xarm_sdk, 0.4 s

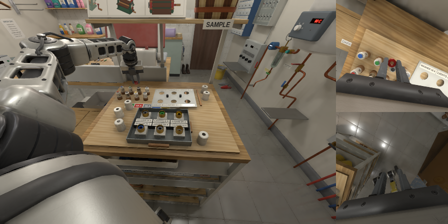R 405 -276 145, 0 0 -100, -24 -97 0, 32. L 490 594 90, 19 20 -96, 72 -69 0, 22. Base. Head 38 41. Camera 107 51 398, 59 46 -66, 61 -79 0
right.set_servo_cartesian([404.8, -275.9, 144.8, -179.9, 0.0, -13.9])
right.set_gripper_position(246)
left.set_servo_cartesian([490.2, 593.6, 89.8, -179.9, -15.8, 46.2])
left.set_gripper_position(167)
base.move(0.0, 0.0, 0.0)
head.move(37.7, 41.3)

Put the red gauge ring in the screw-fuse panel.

right.set_servo_cartesian([404.6, -275.9, 144.9, -179.9, -0.1, -13.9])
left.set_servo_cartesian([461.9, 505.4, 101.6, -179.8, -15.7, 46.2])
left.set_gripper_position(0)
